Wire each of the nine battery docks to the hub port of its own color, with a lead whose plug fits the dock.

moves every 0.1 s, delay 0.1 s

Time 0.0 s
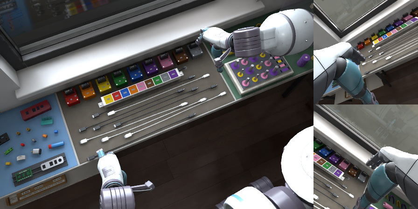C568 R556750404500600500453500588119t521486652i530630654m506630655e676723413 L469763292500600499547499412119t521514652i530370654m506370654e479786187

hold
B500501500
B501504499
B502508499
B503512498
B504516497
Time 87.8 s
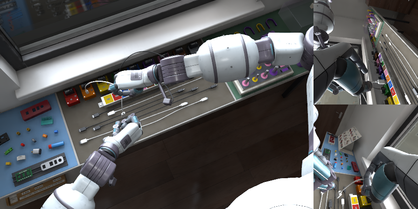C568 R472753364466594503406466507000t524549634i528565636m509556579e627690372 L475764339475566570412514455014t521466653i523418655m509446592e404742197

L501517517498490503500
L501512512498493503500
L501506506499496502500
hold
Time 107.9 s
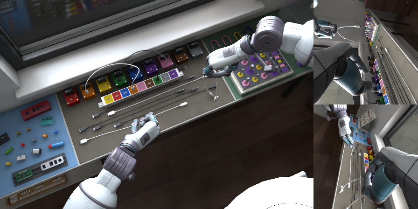C568 R560740377499600500400499494000t524550634i528565636m509556579e688673338 L493777346479566573409515460013t521466653i523418655m509446593e416759204

R506464504500483499500 L548502523499512499500
R500465505500485499500 L548501523499512499500
R497469508499487498500 L548501524500511499500e518510546
R496476510499491498500 L548500525500509499500e523511546
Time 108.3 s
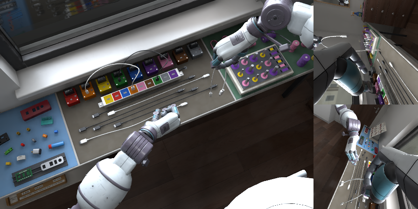C568 R562725379499600501404499471000t524550634i528565636m509556579e687669339 L515778356492566575404515476013t521466653i523418655m509446593e421765224

R495483511500495499500 L547499526500508499500e525510547
R496488511500497500500 L547498527500507500500e528510546
R496489510500498500500 L547497527500505500500
R496488510500498500500 L546495527500503500500
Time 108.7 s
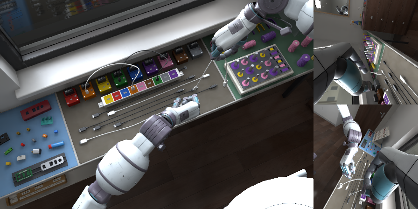C568 R560718384500600500407500464000t524550634i528565636m509556579e682666343 L535777367500566575402515487013t521466653i523418655m509446593e432770244

R496490509500498500500 L541496525500502499500
R496490509500498500500 L532497519
R496492507 L521498513
R497496503500499500500 L509499506500500500500
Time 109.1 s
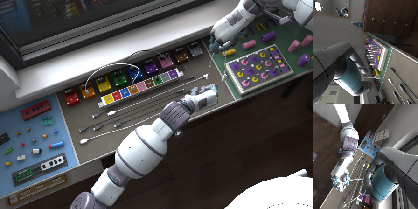C568 R559714388500600500408500461000t524550634i528565636m509556579e679664346 L552776377502566575402516489013t521466653i523418655m509446593e446773260

hold
hold
hold
hold
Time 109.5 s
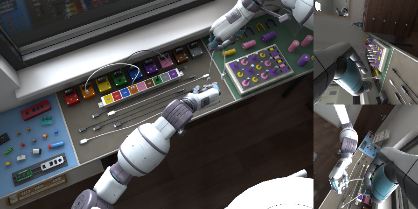C568 R558713388500600500408500461000t524550634i528565636m509556579e678664347 L553776378502566575402516489013t521466653i523418655m509446593e448773262

hold
hold
hold
hold
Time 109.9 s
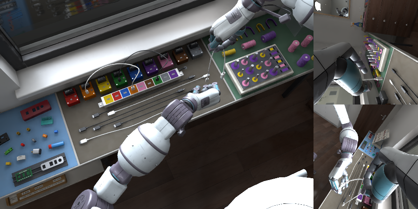C568 R558713388500600500408500461000t524550634i528565636m509556579e678664347 L553776378502566575402516489013t521466653i523418655m509446593e448773262

hold
hold
hold
hold
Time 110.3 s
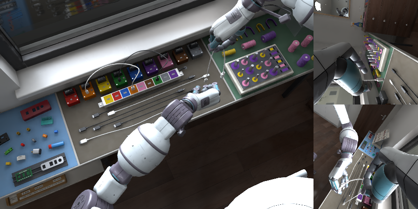C568 R558713388500600500408500461000t524550634i528565636m509556579e678664347 L553776378502566575402516489013t521466653i523418655m509446593e448773262

hold
hold
hold
hold
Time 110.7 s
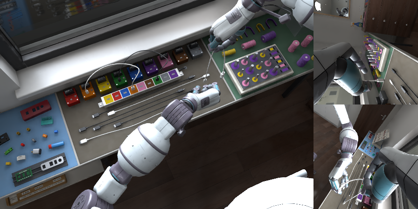C568 R558713388500600500408500461000t524550634i528565636m509556579e678664347 L553776378502566575402516489013t521466653i523418655m509446593e448773262

hold
hold
hold
hold
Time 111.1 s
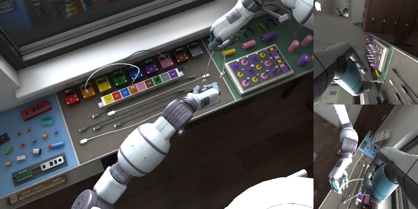C568 R558713388500600500408500461000t524550634i528565636m509556579e678664347 L553776378502566575402516489013t521466653i523418655m509446593e448773262

hold
hold
hold
hold
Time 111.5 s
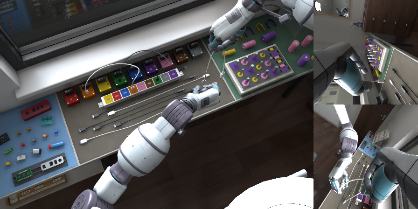C568 R558713388500600500408500461000t524550634i528565636m509556579e678664347 L553776378502566575402516489013t521466653i523418655m509446593e448773262

hold
hold
L502506506500499500500
L504512513500498500500
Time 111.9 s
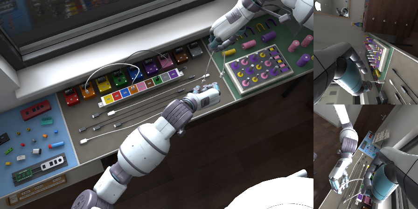C568 R558713388500600500408500461000t524550634i528565636m509556579e678664347 L553776378502566575402516489013t521466653i523418655m509446593e448773262

L506518518500497500500
R501500501 L506520521500496500500
L506517518500497499500
L504512513500498499500
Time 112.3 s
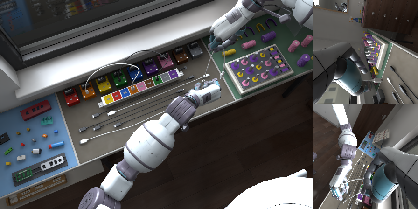C568 R558713388500600500408500461000t524550634i528565636m509556579e678664347 L555784386499566575402516485013t521466653i523418655m509446593e454775264

L502506506500498500500
hold
hold
hold
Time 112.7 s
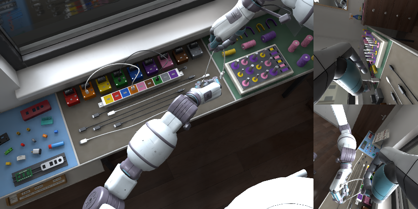C568 R558713388500600500408500461000t524550634i528565636m509556579e678664347 L556786389498566575403516483013t521466653i523418655m509446593e457777265

L499503505t500499500
L497505509t500496500i500504500
L497505511t500495500
L499504509t500495500i500505500
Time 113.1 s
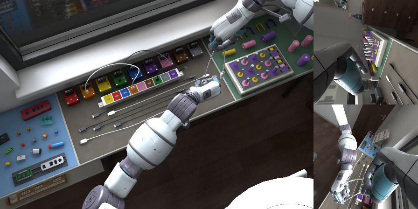C568 R558713388500600500408500461000t524550634i528565636m509556579e678664347 L555787391497566575403516482010t521464653i523420655m509446593e457776266

L500502505t500496500i500505500
L500501503t500496500i500505500
Lt500496500i501505500
L500501501t500496500i501505500
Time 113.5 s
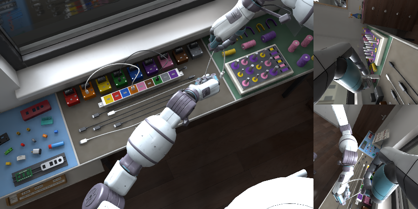C568 R558713388500600500408500461000t524550634i528565636m509556579e678664347 L555788393498566575403516483002t521458653i524426655m509446593e457775267

Lt500496500i501505500
Lt500496500i500505500
Lt500496500i500505500
Lt500495500i501505500
